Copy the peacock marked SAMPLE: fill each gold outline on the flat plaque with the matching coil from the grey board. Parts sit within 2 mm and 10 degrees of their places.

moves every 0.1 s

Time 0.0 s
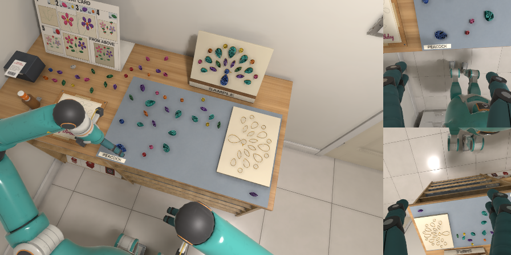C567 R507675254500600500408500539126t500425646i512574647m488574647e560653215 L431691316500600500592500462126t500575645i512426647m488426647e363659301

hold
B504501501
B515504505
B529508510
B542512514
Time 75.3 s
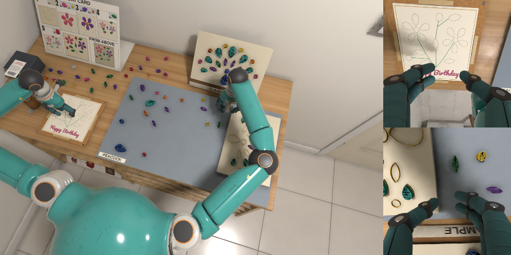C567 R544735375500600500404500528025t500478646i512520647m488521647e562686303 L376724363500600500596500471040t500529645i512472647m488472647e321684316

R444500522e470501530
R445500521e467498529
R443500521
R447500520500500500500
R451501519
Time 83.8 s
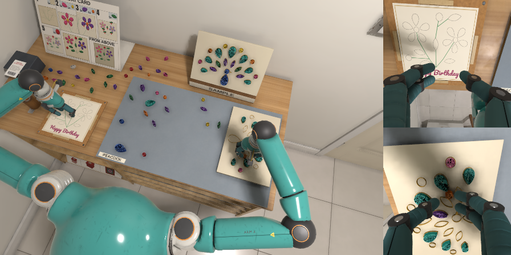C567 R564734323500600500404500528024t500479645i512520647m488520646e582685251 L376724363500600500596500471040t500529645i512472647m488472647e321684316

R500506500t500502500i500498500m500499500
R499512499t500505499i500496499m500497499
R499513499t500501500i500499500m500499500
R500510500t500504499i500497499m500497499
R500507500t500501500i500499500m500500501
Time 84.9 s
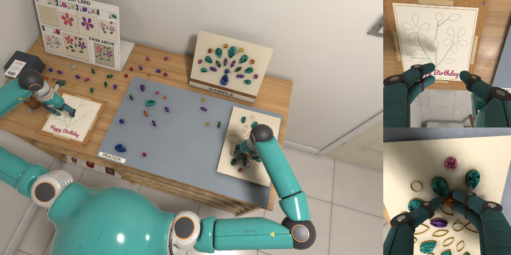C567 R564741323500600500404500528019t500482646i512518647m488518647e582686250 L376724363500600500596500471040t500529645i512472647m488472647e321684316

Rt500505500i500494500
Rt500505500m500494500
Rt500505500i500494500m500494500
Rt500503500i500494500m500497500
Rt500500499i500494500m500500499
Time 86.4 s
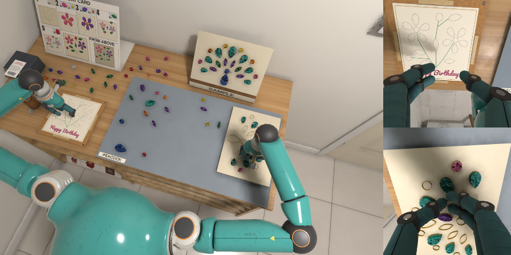C567 R567735320500600500404500528000t500492644i512506645m488508646e582685246 L376724363500600500596500471040t500529645i512472647m488472647e321684316

R523503478
R517509484t500500501i500501500m500499500
R509512492t500504499i500497499m500497499
Rt500505498i500496499m500496498
R500502500i500496499
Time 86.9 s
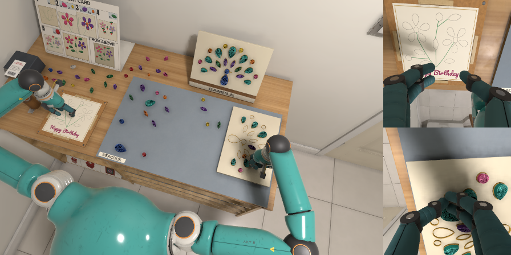C567 R575739313500600500404500528000t500494645i512504646m488505646e581684238 L376724363500600500596500471040t500529645i512472647m488472647e321684316

hold
R500499500t500501500i500499500m500499500
R500497500t500496500i500504500m500504500
R500495500t500488501i500512501m500512501
R500493500t500485500i500515500m500515500
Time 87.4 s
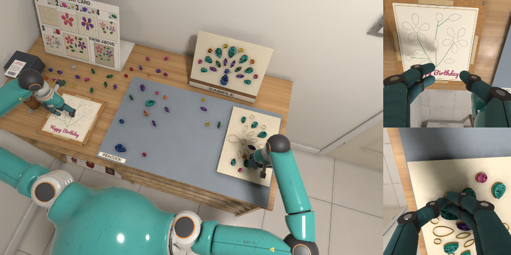C567 R575737313500600500404500528005t500488645i512510646m488510646e581684238 L376724363500600500596500471040t500529645i512472647m488472647e321684316

R500492500i500513500
R500494500i500508500
R500496500
hold
R500499500
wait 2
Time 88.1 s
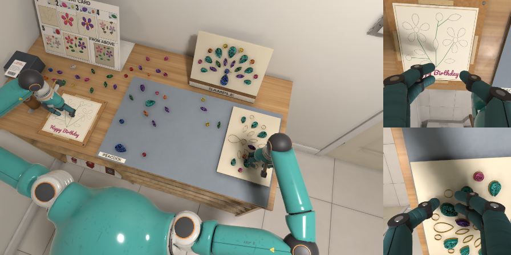C567 R575735313500600500404500528024t500479645i512520646m488520646e581683238 L376724363500600500596500471040t500529645i512472647m488472647e321684316

R493500507t500504500i500495500m500496500
R485500515
R479501521t500502500i500499500m500499500
R476503523t500503499i500498499m500498499
R481506518t500501500i500499500m500499500
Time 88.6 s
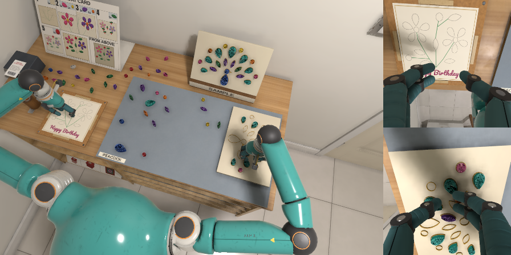C567 R566735321500600500404500528018t500482645i512517646m488517646e582685248 L376724363500600500596500471040t500529645i512472647m488472647e321684316

R490508510t500502500i500497500m500498500
R496506504t500504499i500496499m500497500
R499503501
Rt500499501i500501501m500500501
Ri500502501m500501501
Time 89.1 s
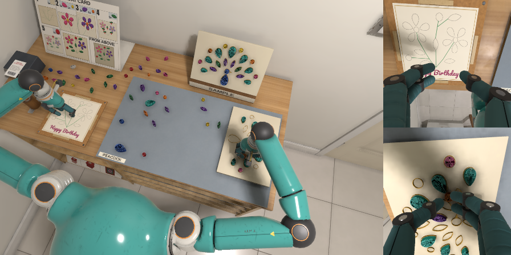C567 R564738324500600500404500528012t500485645i512514646m488514646e582686251 L376724363500600500596500471040t500529645i512472647m488472647e321684316

hold
R500503500
R500506500
R500507500
R500505499
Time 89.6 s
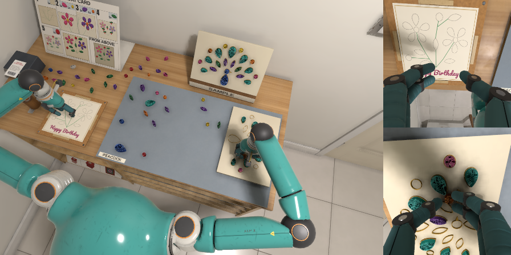C567 R564740324500600500404500528014t500484646i512515647m488515647e582686251 L376724363500600500596500471040t500529645i512472647m488472647e321684316

R501503499
hold
R502500500
R503500499
hold
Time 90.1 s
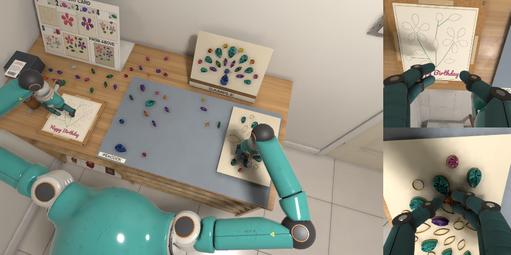C567 R565740323500600500404500528014t500484646i512515647m488515647e582686251 L376724363500600500596500471040t500529645i512472647m488472647e321684316

hold
hold
R499500501
hold
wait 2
R500500499
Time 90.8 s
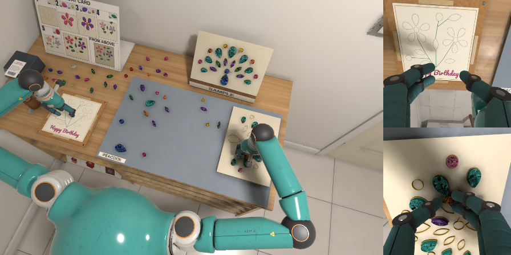C567 R564740323500600500404500528014t500484646i512515647m488515647e582686251 L376724363500600500596500471040t500529645i512472647m488472647e321684316

R500501499
hold
R500502500
hold
hold
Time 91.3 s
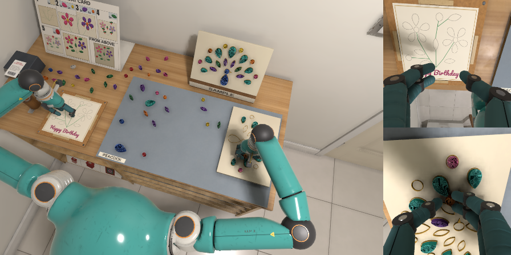C567 R564741323500600500404500528014t500484646i512515647m488515647e582686250 L376724363500600500596500471040t500529645i512472647m488472647e321684316

hold
R500501500t500506500i500495500
hold
Ri500495500
Rt500503500i500495500
R500498500t500503498i500498499m500497499
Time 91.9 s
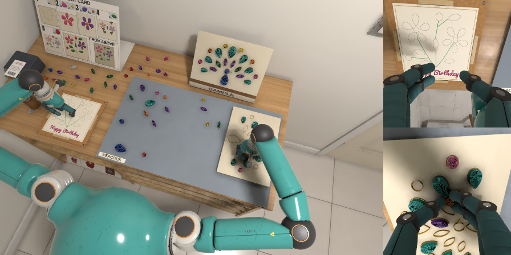C567 R564741323500600500404500528008t500488646i512511647m488515647e582686250 L376724363500600500596500471040t500529645i512472647m488472647e321684316

R500494500t500506497i500496498m500495498
R500490500i500497498
R501487499t500506498m500494498
R508487492t500503499i500499500m500496499
R516490484
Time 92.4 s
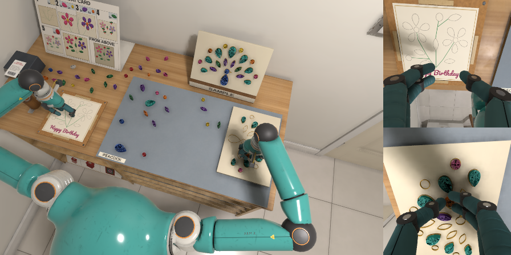C567 R567735321500600500404500528006t500490645i512510646m488515647e582685249 L376724363500600500596500471040t500529645i512472647m488472647e321684316

R521497479
R522503478i500498499
R516508484
R508511492
R503508497
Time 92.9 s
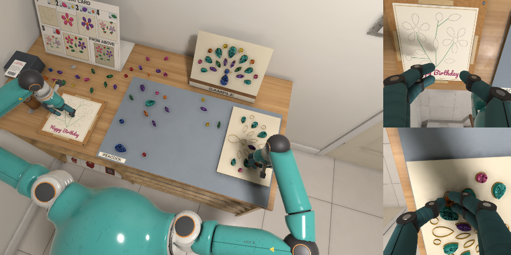C567 R575738313500600500404500528006t500489645i512510646m488515647e581683238 L376724363500600500596500471040t500529645i512472647m488472647e321684316

hold
hold
hold
R499503500
R499505499
R500505498
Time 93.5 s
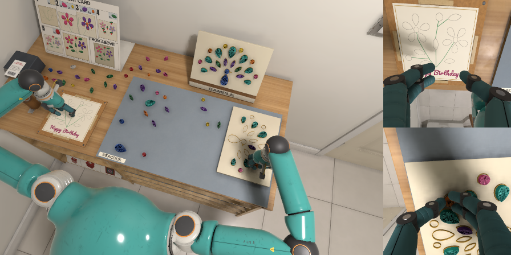C567 R575740312500600500404500528006t500489645i512510646m488515647e581683238 L376724363500600500596500471040t500529645i512472647m488472647e321684316

R500503499
R500502500
R500502500
R500502500
hold
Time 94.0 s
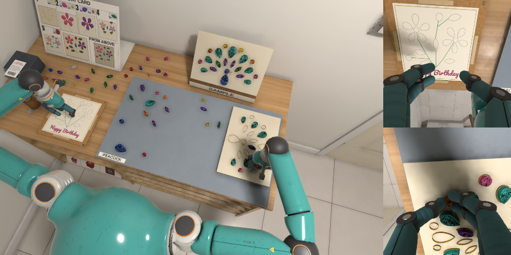C567 R575741312500600500404500528006t500489645i512510646m488515647e581683237 L376724363500600500596500471040t500529645i512472647m488472647e321684316

hold
hold
Rt500502500i500499500m500498500
Rt500501500i500499500m500499500
Rt500499500i500502500m500502500
Rt500497500i500503500m500503500
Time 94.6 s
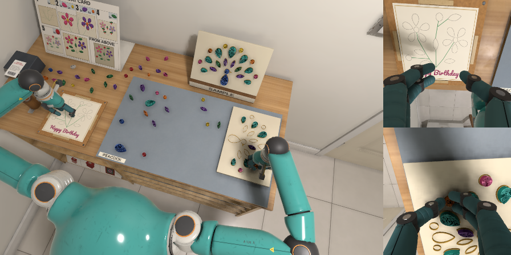C567 R575741312500600500404500528008t500488646i512511646m488516647e581683237 L376724363500600500596500471040t500529645i512472647m488472647e321684316

Rt500496500i500505500m500504500
Rt500490500i500509500m500508500
Rt500484500i500516500m500515500
Rt500486500m500511500
Rm500506499
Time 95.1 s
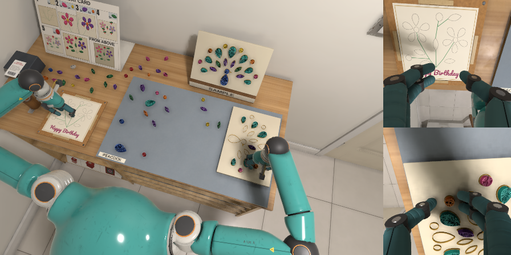C567 R575741312500600500404500528037t500472646i512526646m488527647e581683237 L376724363500600500596500471040t500529645i512472647m488472647e321684316

Rm500503500
Ri500503500
Rm500503500
R500499500i500503501
R500496500i500504501
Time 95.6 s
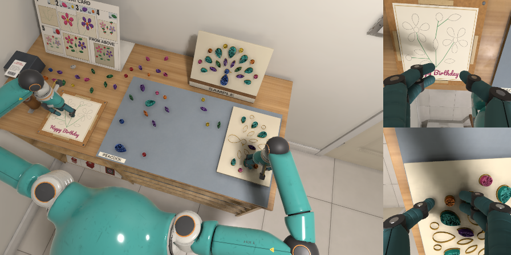C567 R575741312500600500404500528041t500471646i512528646m488528646e581683237 L376724363500600500596500471040t500529645i512472647m488472647e321684316

R499493500m500503501
R499489500
R498483502500498500500i500500499m500500501
R495477505500495500500i500499500m500499500
R485477513500489500500m500498500
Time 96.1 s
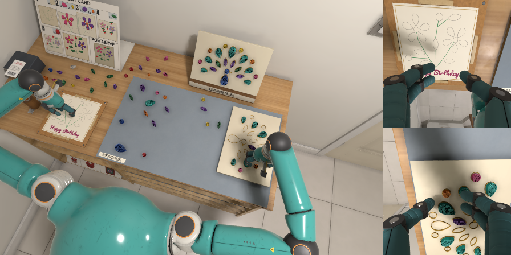C567 R573732314500600500403500523042t500471646i512530647m488530647e581683239 L376724363500600500596500471040t500529645i512472647m488472647e321684316

R470482525500480500500i500499500
R459491534499474500500
R453497539500471500500e500504554
R450499542500469500500
R451499542500470500500
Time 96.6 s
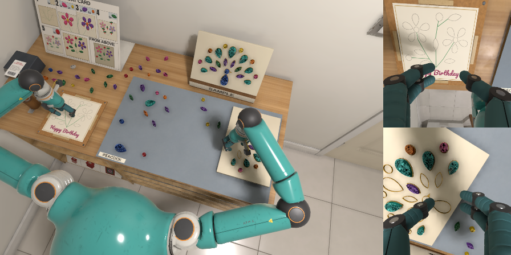C567 R549728334500600500404500472041t500471646i512529647m488529647e581686264 L376724363500600500596500471040t500529645i512472647m488472647e321684316

R450501542500469500500
R450500541501470500500e479502557
R450500541501470501500
R450500541501469501500
R451501542500469500500
